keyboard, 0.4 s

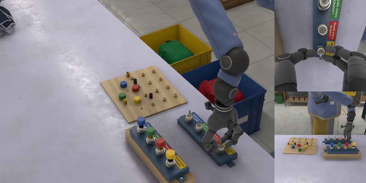R 242 1171 1143, 1 100 0, 87 -1 49, 24, tips 0 -24 159, 15 23 161, -15 22 160. Base. Camera 2124, -3 62 78, 100 4 0

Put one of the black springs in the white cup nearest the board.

> r53
